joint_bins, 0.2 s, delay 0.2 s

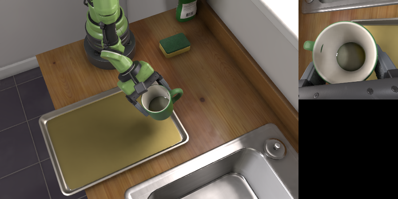R joints 59 42 136 117 50 13, 238 -215 124, 69 -13 -71, -46 -84 -29, 78. Camera 370 -639 856, -17 49 -85, 94 33 0

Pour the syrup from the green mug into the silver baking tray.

130 133 119 121 128 107 186
